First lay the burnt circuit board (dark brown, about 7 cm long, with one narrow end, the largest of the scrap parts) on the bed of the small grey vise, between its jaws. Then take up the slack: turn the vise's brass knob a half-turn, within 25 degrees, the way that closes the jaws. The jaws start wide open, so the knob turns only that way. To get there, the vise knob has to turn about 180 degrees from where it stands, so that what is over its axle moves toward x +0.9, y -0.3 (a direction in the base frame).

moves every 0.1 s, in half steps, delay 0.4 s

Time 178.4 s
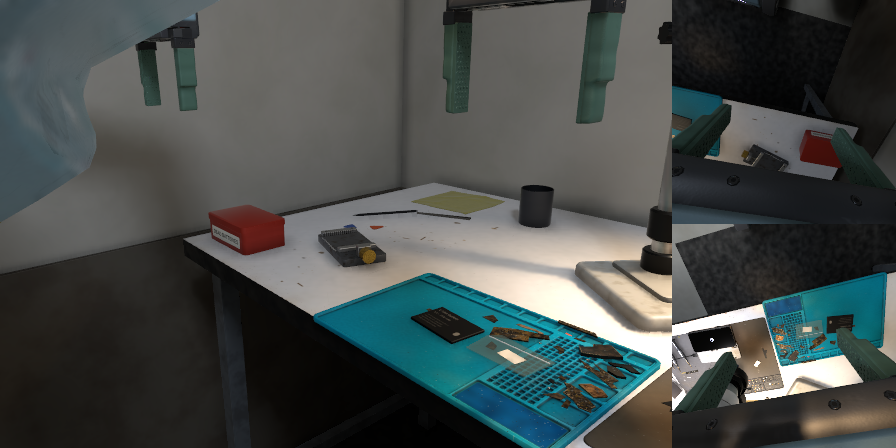C518 R536513362500600500437500578110e531470288 L445515432501600500438501578110e372475420

hold
L502500501
L506500501501496498500
L516500503504492497500
L528502506504488497500e522502506
L541504506504484495500e529506509
L552508507503480493500e535504510
L564510506505474489500e541506511
L573514504504472486500e550512512
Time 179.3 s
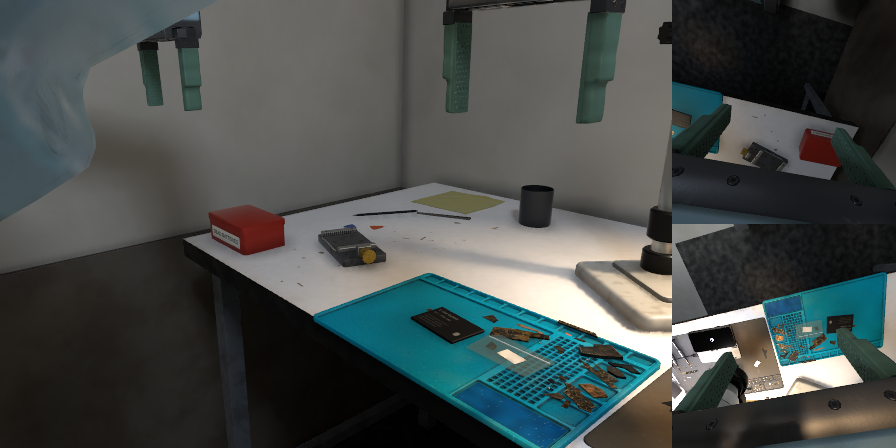C518 R535512362500600500437500578110e531470288 L448515432502600502435500576110e375474421

L584518500501468485500e556518513
L593522495497466483500e560526513
L600528489494464480500e567532512
L605536483490460478500e570542511
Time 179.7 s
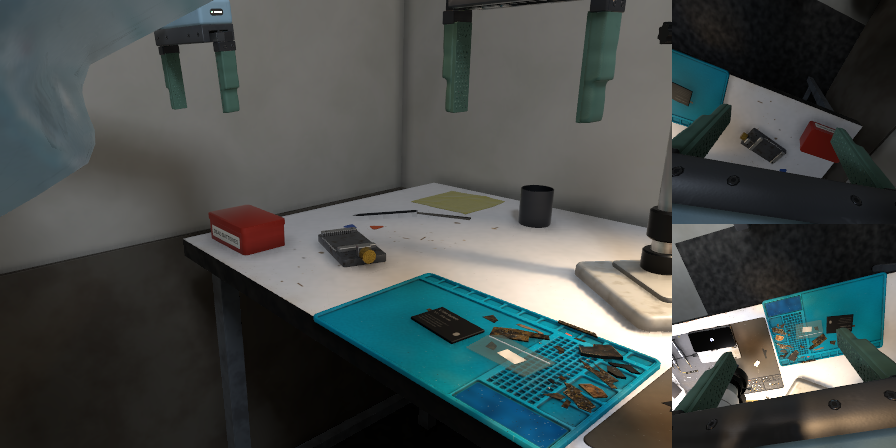C518 R535512362500600500437500578110e531470288 L460517433508600505422503563110e384476423

L609540476484458477500e569552508
L609546470478456476500e568560505
L607550466471454477500e564568501
L602554462466454478500e559574497
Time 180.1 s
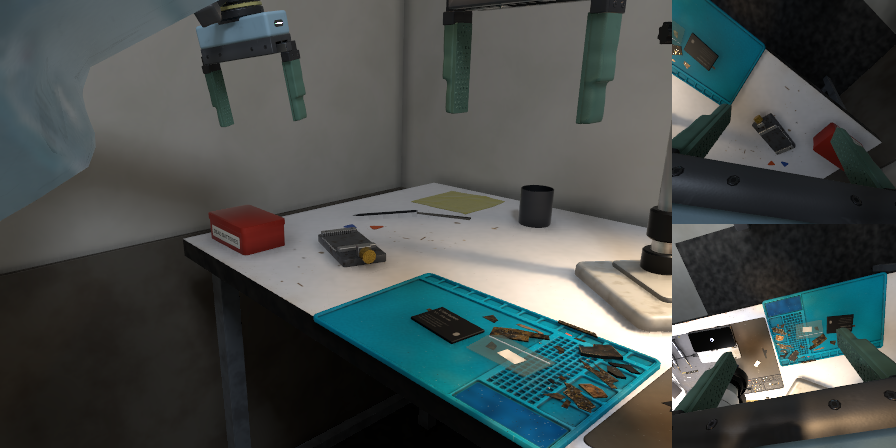C518 R536513362500600500437500578110e531470288 L481522431520598505410516540110e399483426

L594558460463452480500e554582492
Re501500498 L588560459459450483500e550588488
L577562463456452486500e542590482
L567564465454452490500e534584479
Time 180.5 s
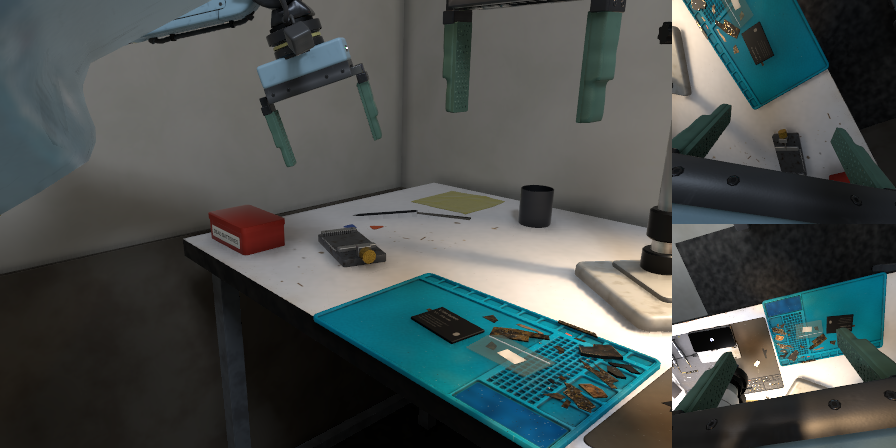C518 R536513362500600500437500578110e531470288 L505533424535594495406535502110e414498426

L556564469455452492500e526580477
L545560475456456495500e518576475
L536558479460460497500e515572474
L528554482463462498500e510564474
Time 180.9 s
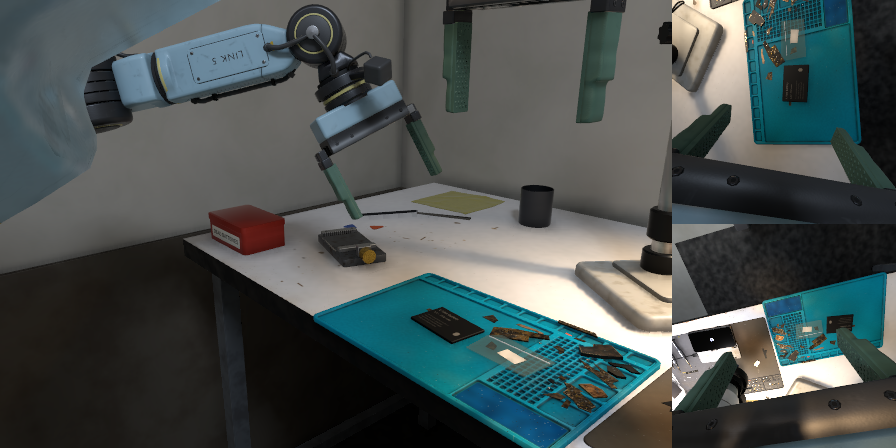C518 R536512362500600500437500578110e531470287 L524546415549585482418538456110e424517422

L522550486467468500500e507552477
L516540490473474501500e505540480
L511534492479480501500e503534484
L505522494486488502500e501522487
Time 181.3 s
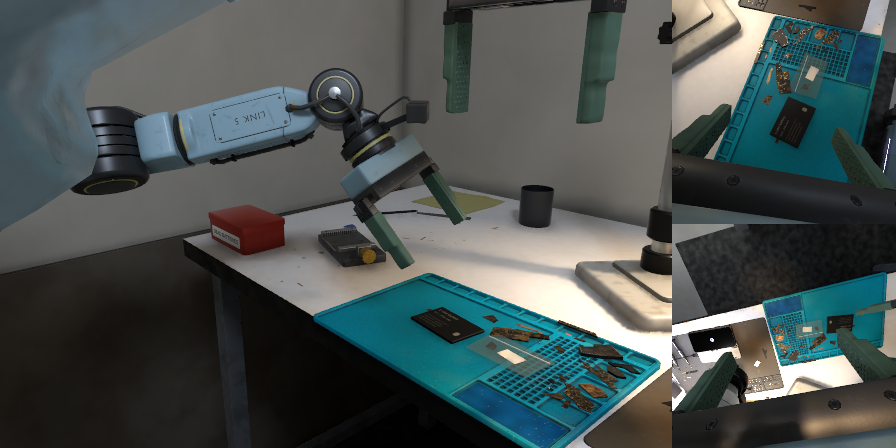C518 R536512362500600500437500578110e531470288 L533559410559576473439519423110e428532416

L501512498493494501500
hold
hold
L519504491500500500460
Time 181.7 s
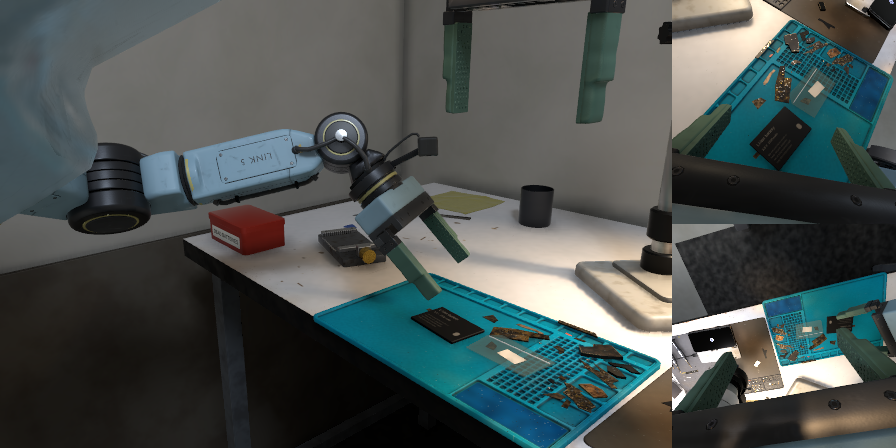C518 R536513362500600500437500578110e531470288 L536568408563571469454502411110e428540412

L542510482500500500460
L566518471500500500460
L582522466502498501460
L577524468502498501460
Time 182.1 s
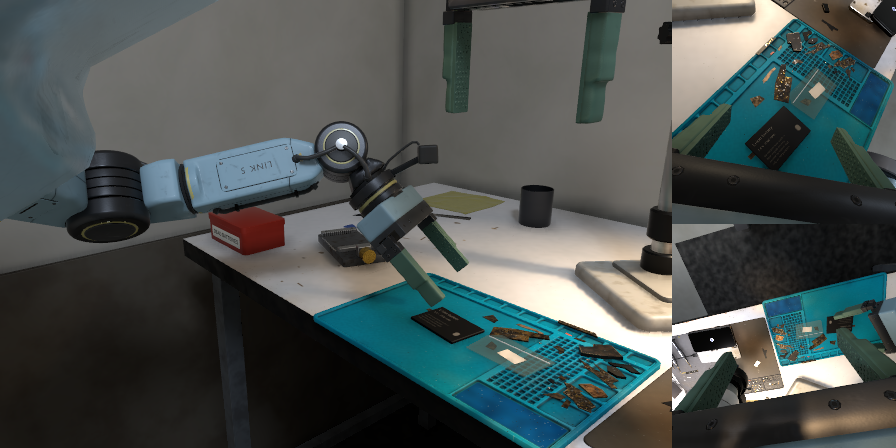C518 R536513362500600500437500578110e531470287 L537569408564571469456500410110e430540411

L563526474500500500470
L539528483
L519526491
L507514499
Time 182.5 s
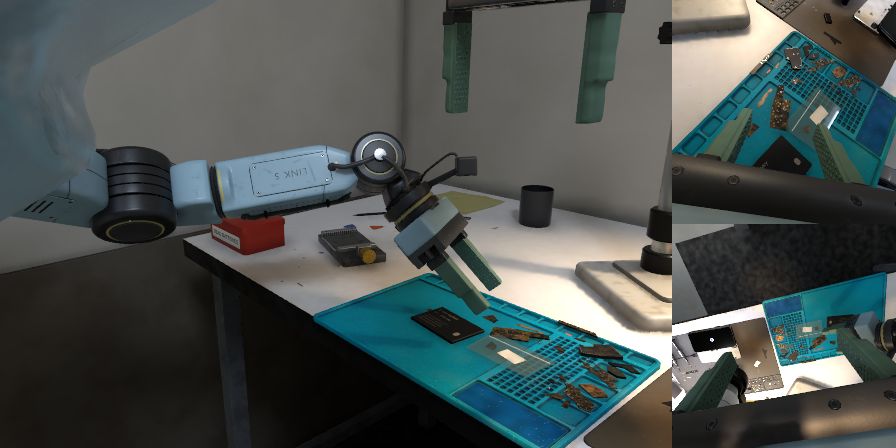C518 R536513362500600500437500578110e531470288 L554573400563571469457500410046e446536400

L502504501
hold
hold
hold
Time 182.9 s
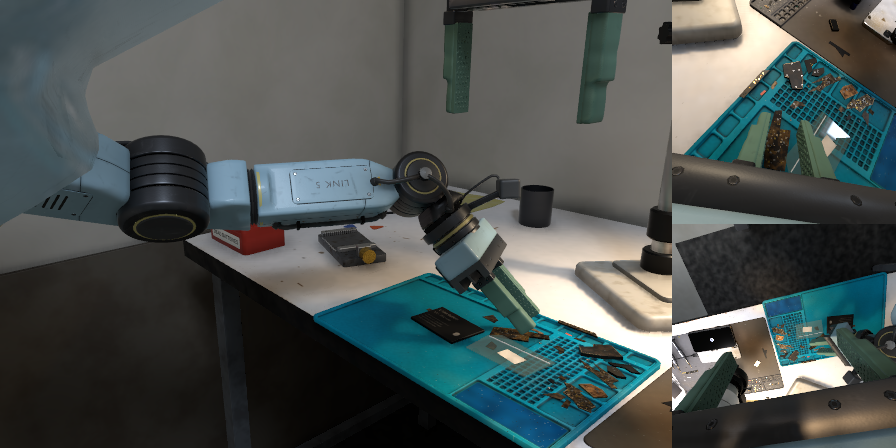C518 R536513362500600500437500578110e531470288 L559579398563571469456500410030e453534393

L498504499500498500500
L497510501
L499512502
L500510500
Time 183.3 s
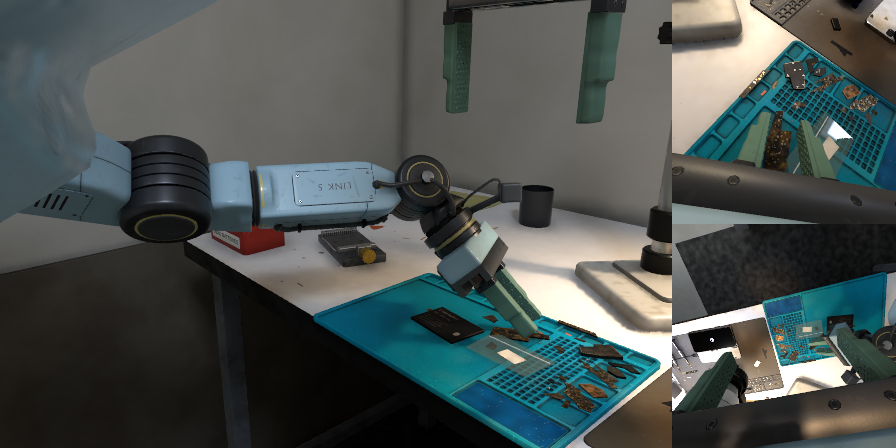C518 R536513362500600500437500578110e531470288 L559579398563571469457500410030e453534393

L501508498501498498500
L500508500
L499508502500500500500
L500500500
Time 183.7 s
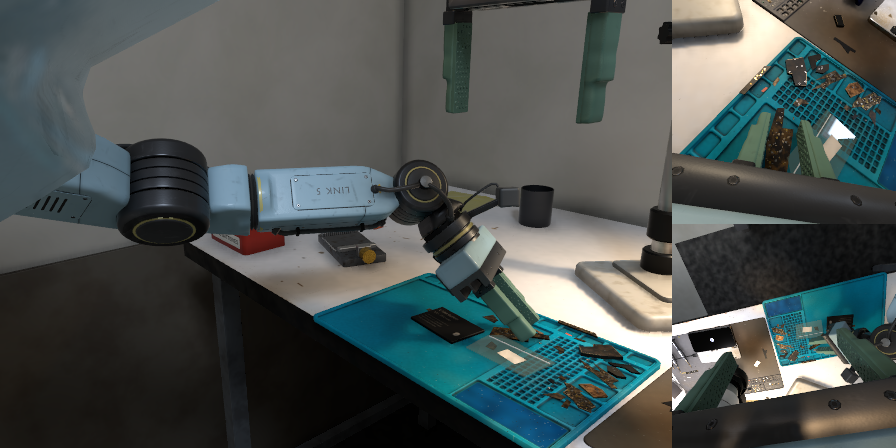C518 R536513362500600500437500578110e531470288 L559581398564571470457500410030e453535393

hold
hold
hold
hold
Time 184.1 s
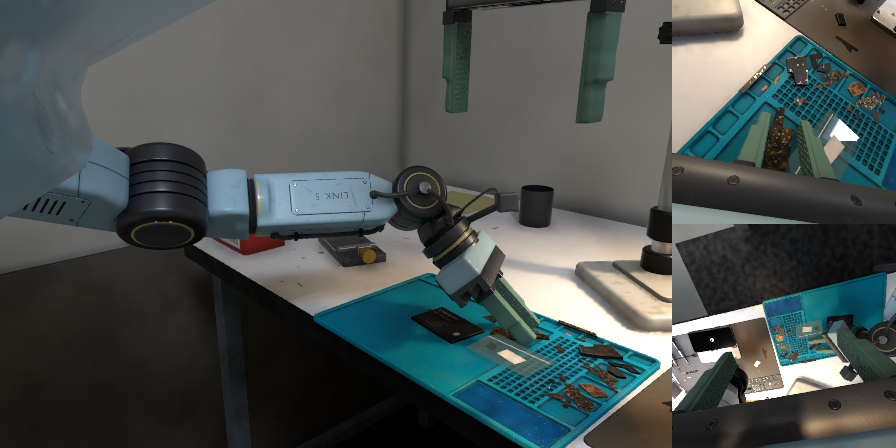C518 R535512362500600500437500578110e531470288 L559581398565570470458500409030e452536393

hold
L500500500500500500489
hold
hold
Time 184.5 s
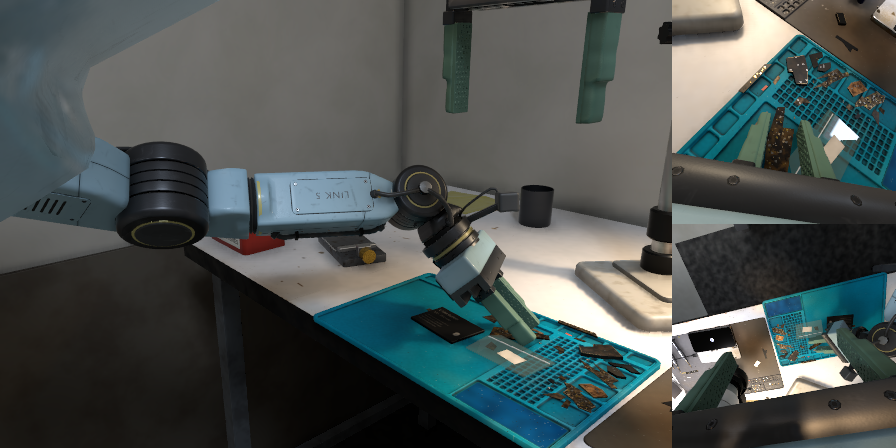C518 R536513362500600500437500578110e531470288 L559581398564571470458500409030e452535393

hold
L500500500500500500494
hold
hold
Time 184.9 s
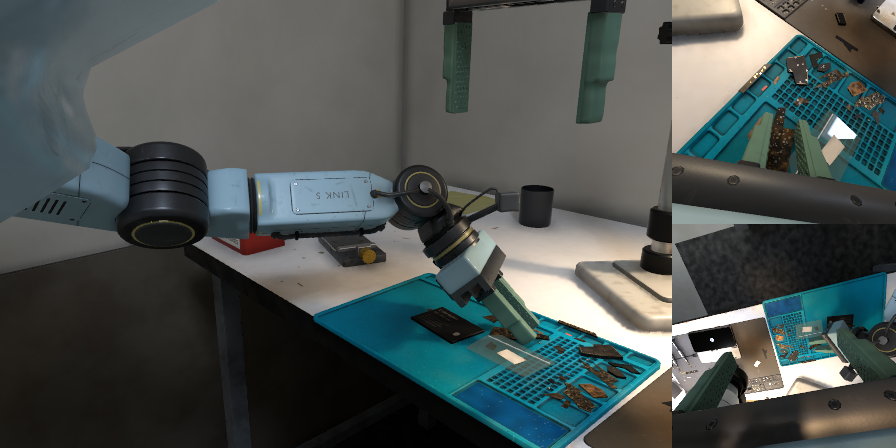C518 R536513362500600500437500578110e531470288 L559581398564571470458500409025e452535393

L501494503
L502488505
L499476511
L496464518500496500500
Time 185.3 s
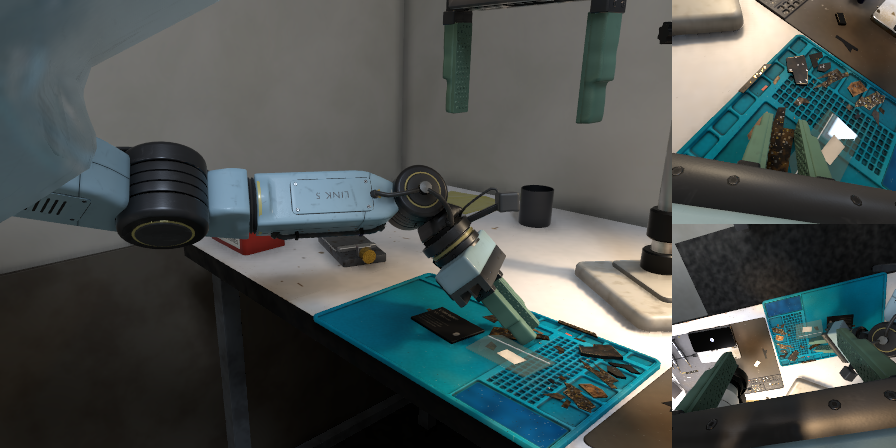C518 R536513362500600500437500578110e531470288 L559581398564571470458500409025e452535393

L488450539500482500500
L477442558500468500500
L461454583500458500500
L448472602500452500500
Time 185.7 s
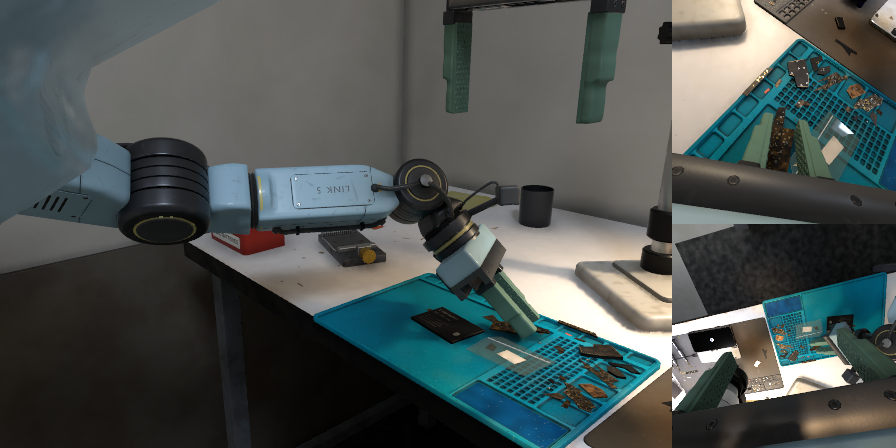C518 R536513362500600500437500578110e531470288 L559577400565571471458500409025e452534395

L439490611500448500500
L437498610500450500500
L435500611500450500500
L433500610500448500500e453506524
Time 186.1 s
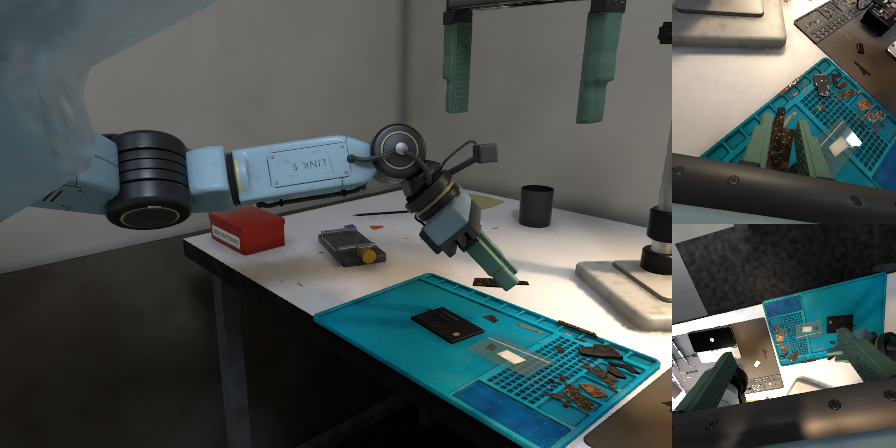C518 R536513362500600500437500578110e531470287 L553567415570571488483500401025e439534408

L433500610500448500500e461506517
L433500610500450500500
L432500607500450500500
L431500609502448501500
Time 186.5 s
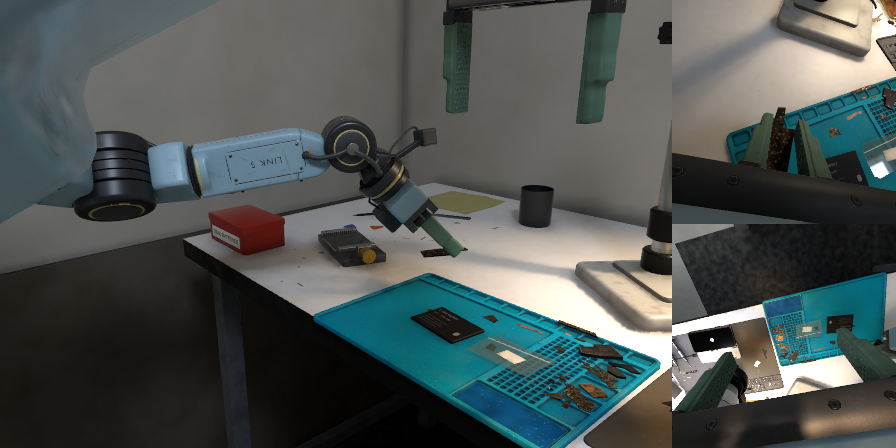C518 R536513362500600500437500578110e531470288 L539566439569570515522500402025e427535415

L432506607502450501500
L432512603500450500500
L440526587500456500500
L456536566500466500500
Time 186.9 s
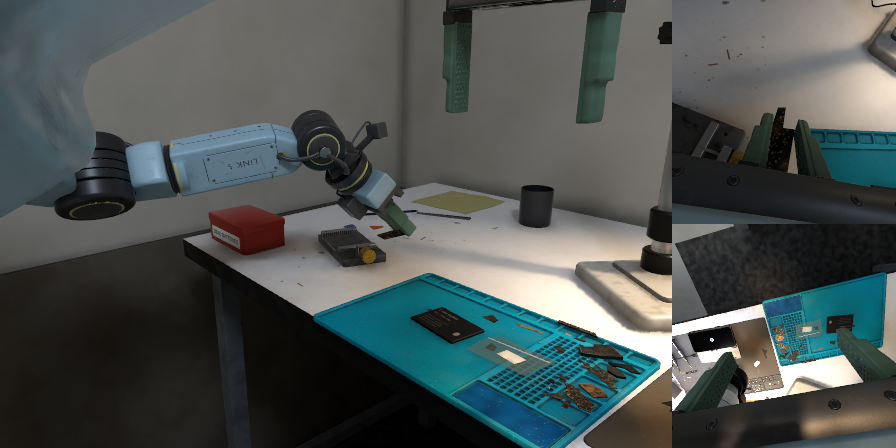C518 R536513362500600500437500578110e531470288 L524566464559570540557499418025e421534418

L474538541502480501500
L486530520502492501500
L494518508
hold
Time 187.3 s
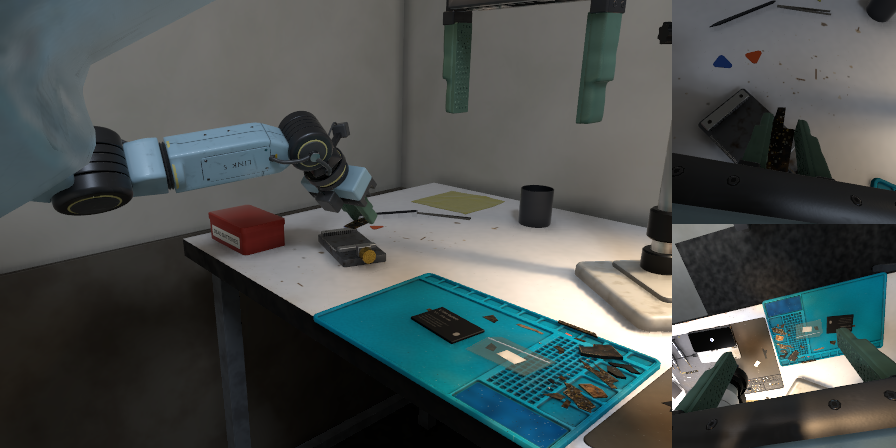C518 R535513362500600500437500578110e531470287 L510570485541571557582499442025e422533418

hold
hold
hold
hold
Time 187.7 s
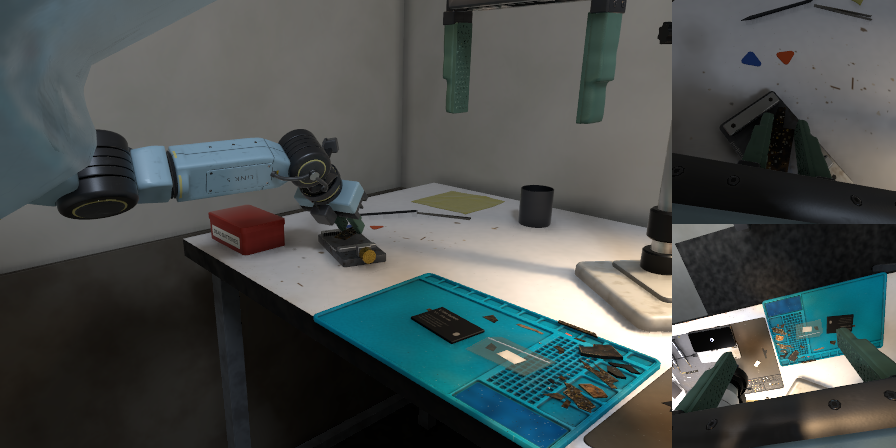C518 R536513362500600500437500578110e531470287 L507576489537570560585500448025e423534417

L498502499
L499506497497498501500
L499510497
L499508497
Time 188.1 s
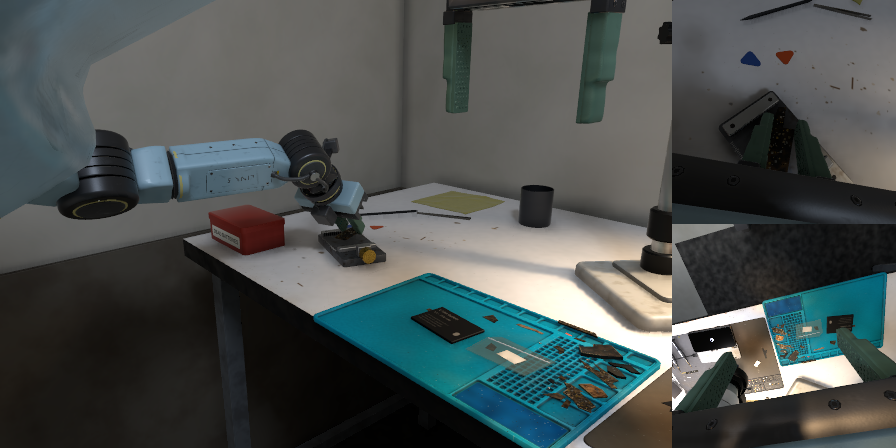C518 R536513362500600500437500578110e531470288 L507576489537570560585500447025e423534417

L499510497
L500508500
L500506500
L500506500
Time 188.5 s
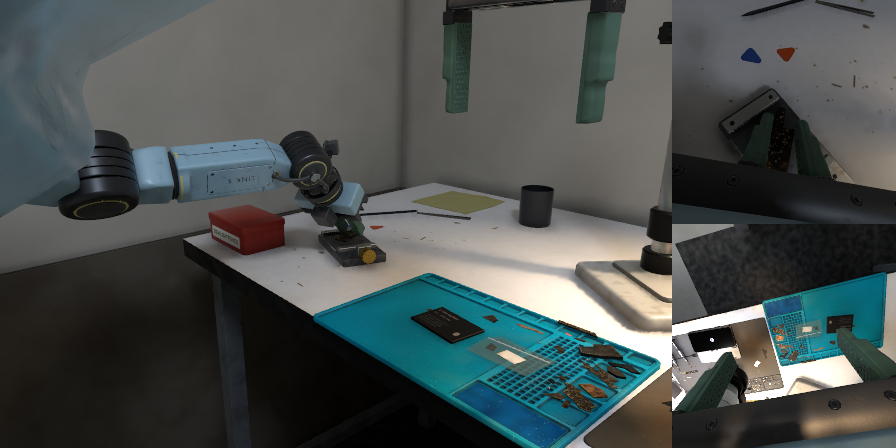C518 R536513362500600500437500578110e531470288 L507577489536571560586500448025e423535417

L500508500
L500510500
L500500500
hold
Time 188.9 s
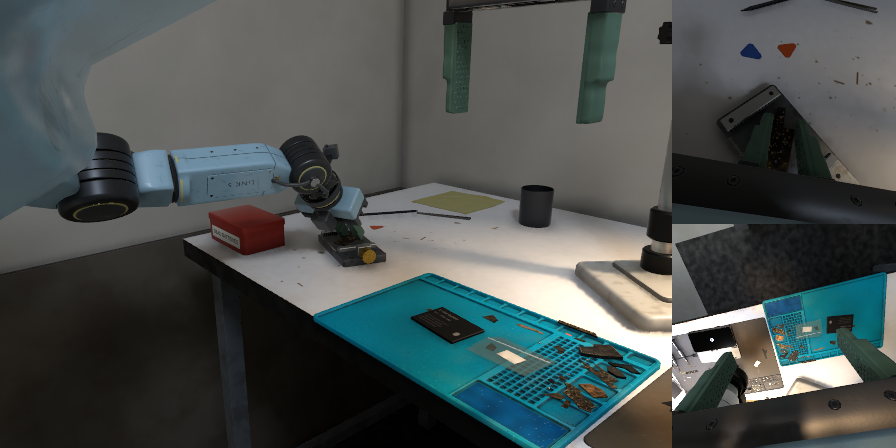C518 R536512362500600500437500578110e531470288 L507578489537571560585500448025e423535417

hold
hold
hold
hold
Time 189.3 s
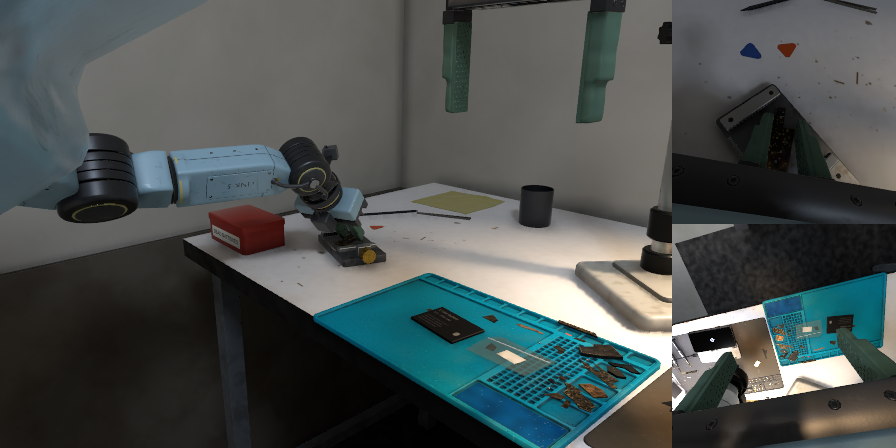C518 R536513362500600500437500578110e531470288 L507579489537571560585500448025e423535417

L500500500500500500510
L500500500500500500507
hold
hold
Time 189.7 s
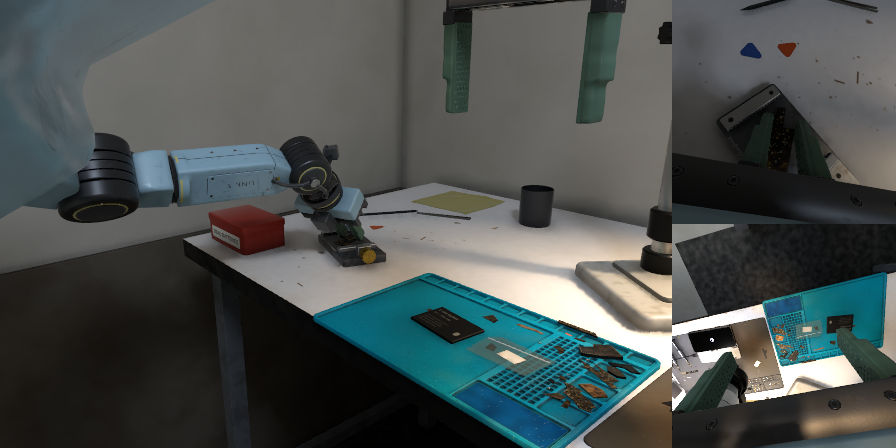C518 R536513362500600500437500578110e531470288 L507578489537571560585500448025e423535417

hold
hold
L501490498
L503480495501502498500
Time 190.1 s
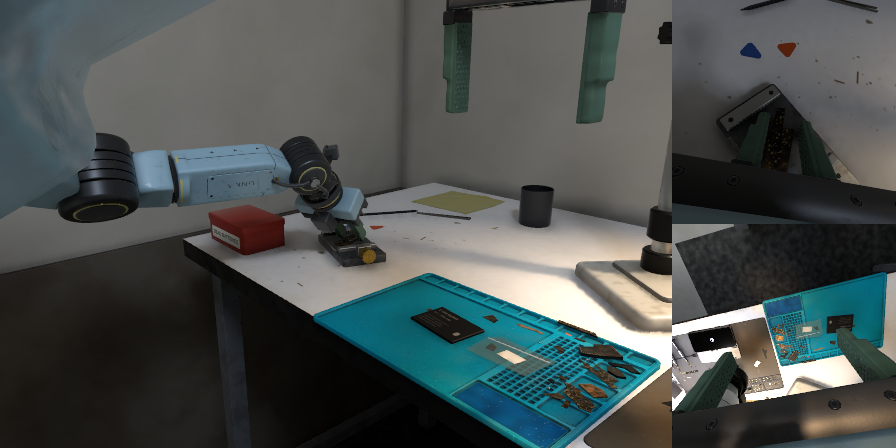C518 R536513362500600500437500578110e531470288 L507578489537571560585500448032e423535417

L505470489504510495500
L506466483506520492468
L513466468510530489500
L520474452511538485500
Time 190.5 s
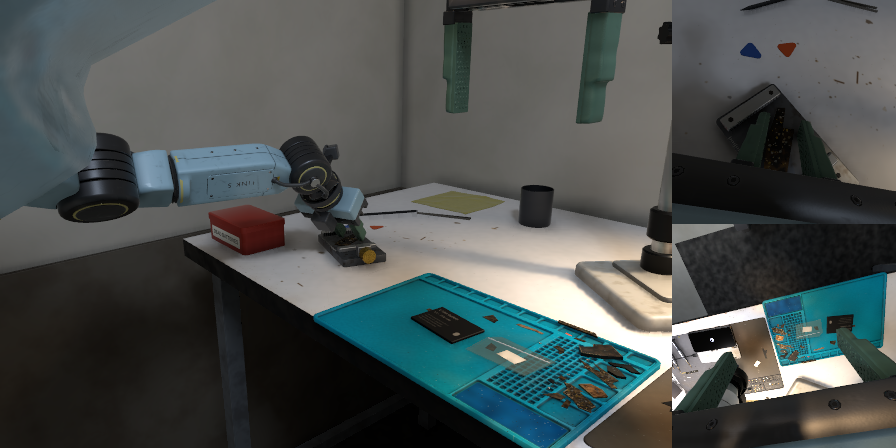C518 R536513362500600500437500578110e531470288 L507577488537571560585500448032e423535417

L525486443511540485500
L524496440512540484500
L524502440512540484500
L523506442511538485500
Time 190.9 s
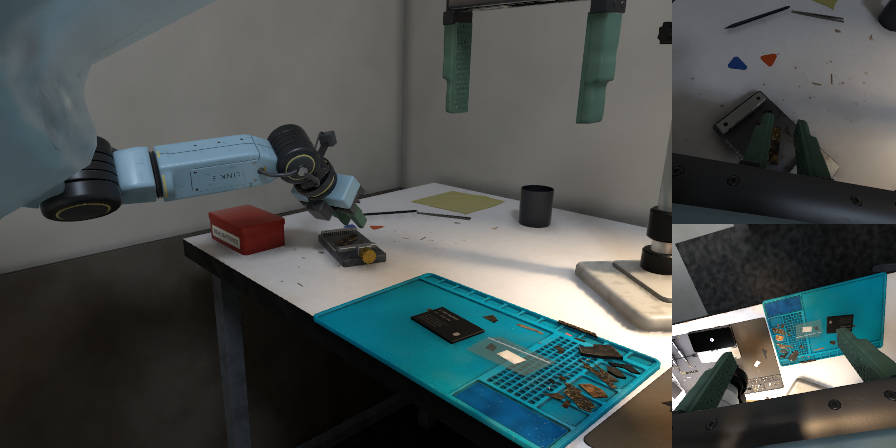C518 R536513362500600500437500578110e531470288 L510570482552565556575498434009e412537420

L519512449510534487500
L515518463509528491500
L509520476506520492500
L507514486503514493500
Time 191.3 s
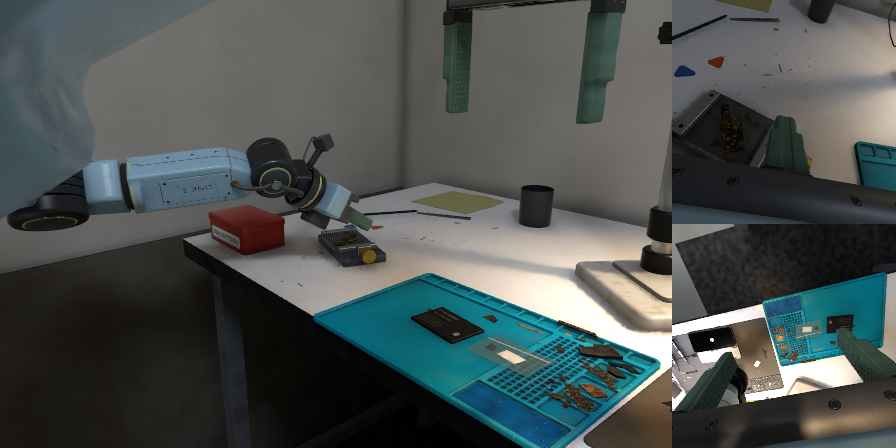C518 R536513362500600500437500578110e531470288 L514569469574552542551497414000e403540420

hold
L500502500
hold
hold
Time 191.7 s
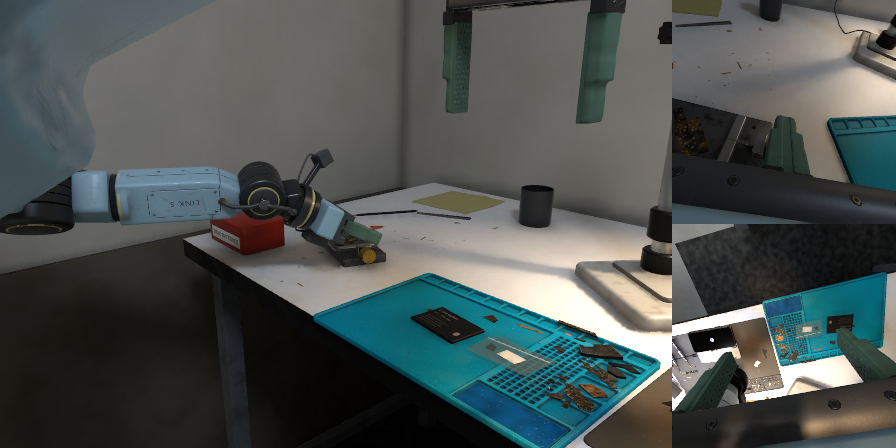C518 R536513362500600500437500578110e531470288 L517573461585544530533499406000e400541420

hold
L496504498502500501500
L493508497
L495510497499500502500
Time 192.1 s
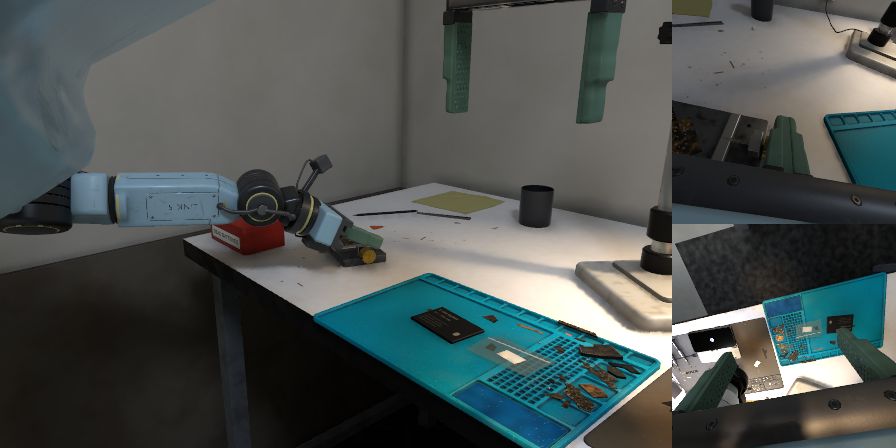C518 R536513362500600500437500578110e531470288 L517573461585543529533499405000e400541420

L496508500
L496508500
hold
L499510502
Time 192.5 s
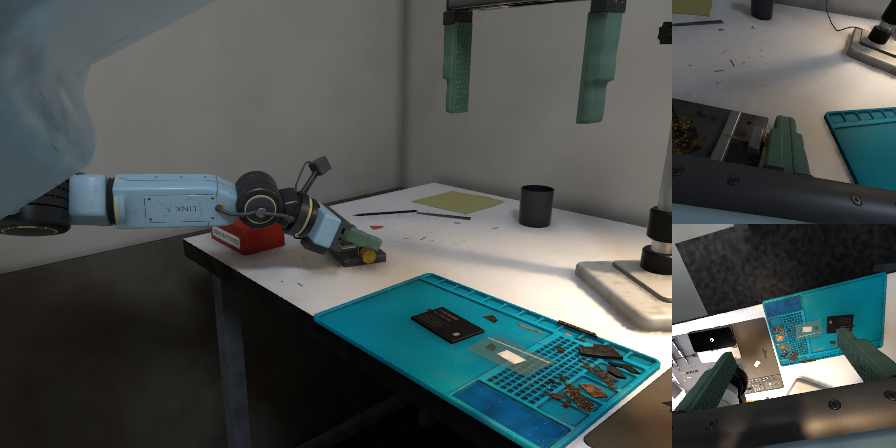C518 R536512362500600500437500578110e531470288 L516574461585544529533500405000e399542420

L502512501500500504500
L505514503499500506500
L507514503497500507500
L509516504497500507500
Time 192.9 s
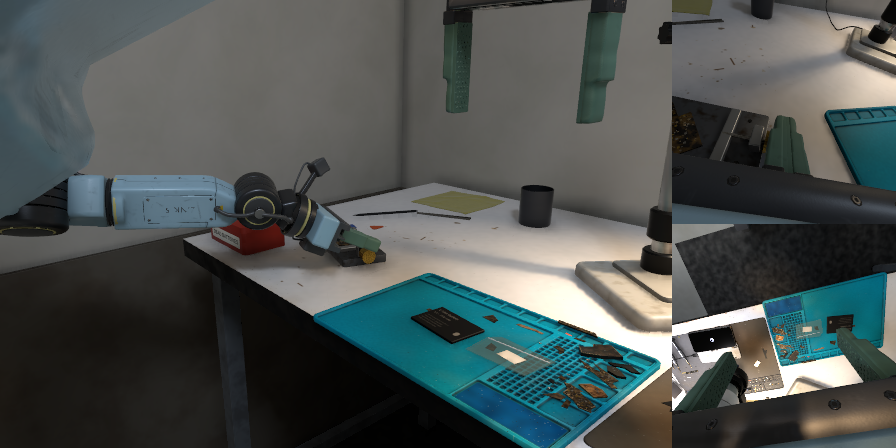C518 R536512362500600500437500578110e531470288 L516574461585543529532500405000e400542420

L511518505497500507500
L509518504498500508500
L509518504498500508500
L509518504497500507500
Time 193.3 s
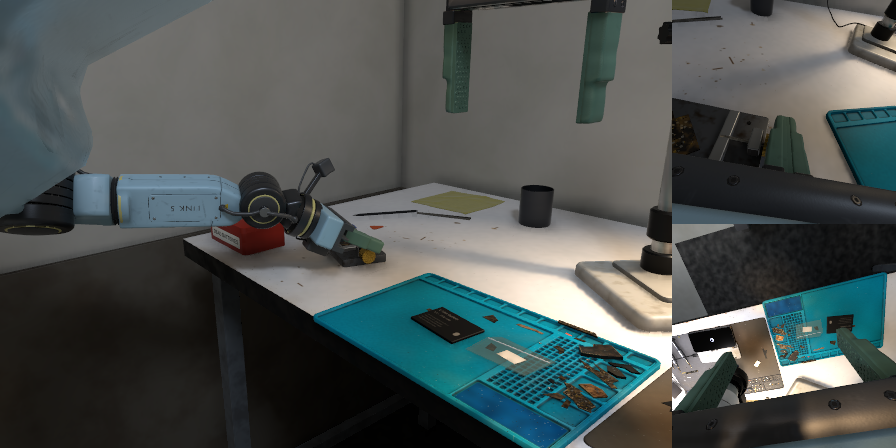C518 R536512362500600500437500578110e531470288 L518575461584546529532500405000e403541420

L509518504497500507500
L509518504497500505500
L507516503497500505500
L505514503
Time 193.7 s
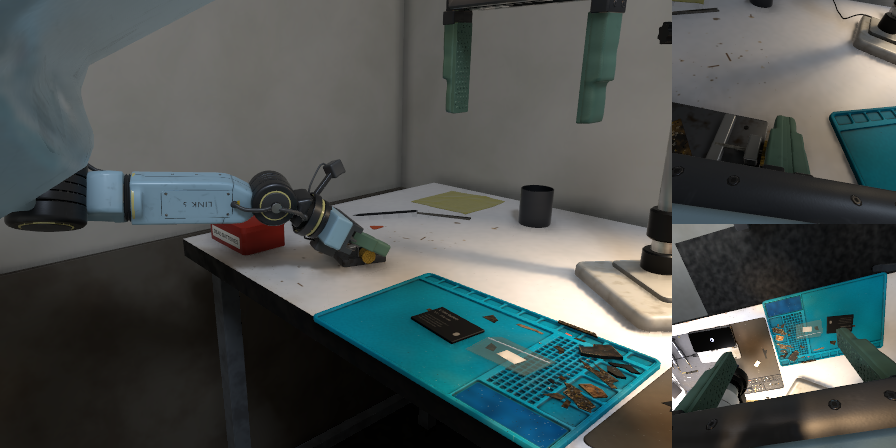C518 R535512362500600500437500578110e531470288 L521577462582550528532501405000e407540420

L504512502498500504500
hold
hold
hold
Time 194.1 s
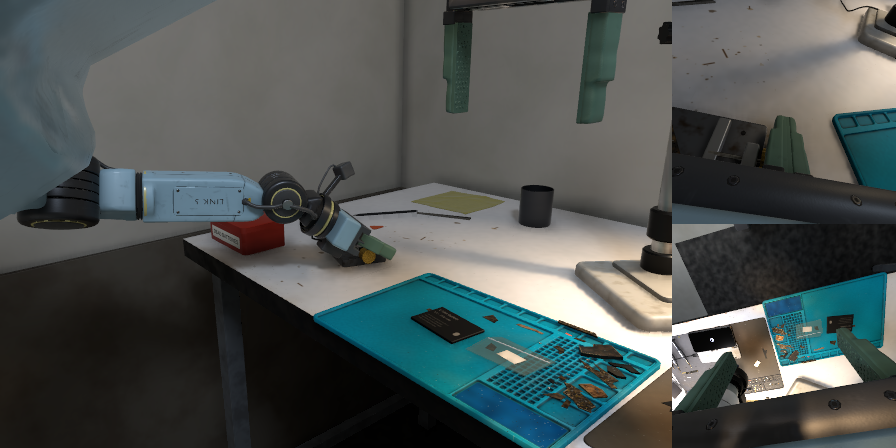C518 R536512362500600500437500578110e531470288 L523579463580554527532500405000e411539419

L502500501
L504496502
L507480503
L504462502499500502540
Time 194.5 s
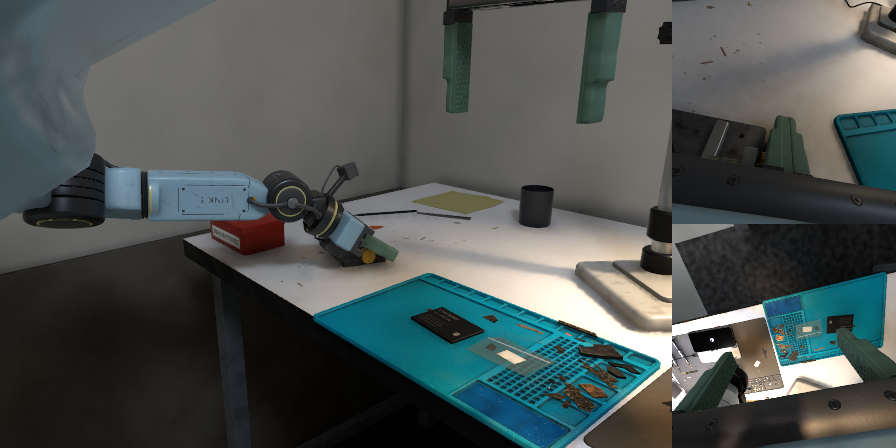C518 R536512362500600500437500578110e531470288 L524579463580554527532500405000e412539419

L483444494498500510540
L456432486494500517540
L439428480492498521540
L436434477492500521540
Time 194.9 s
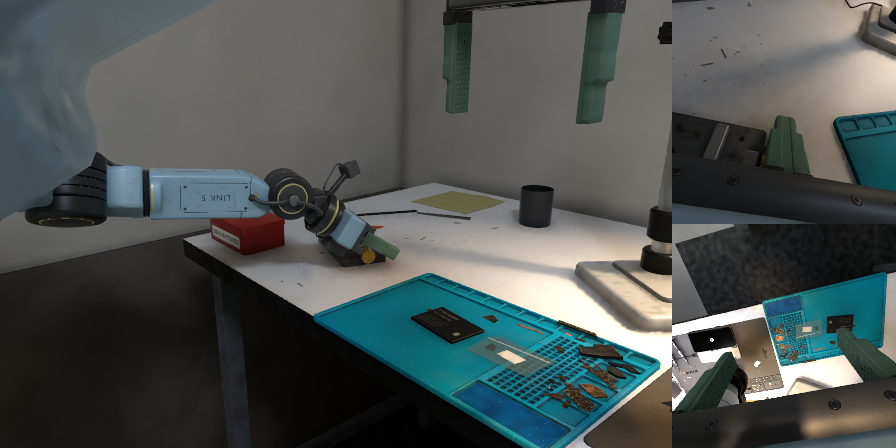C518 R536513362500600500437500578110e531470288 L525577464579555527532500405000e413537420

L443444480493500519540
L453454482494500517540
L467468487494500513531
L477476492496500509500
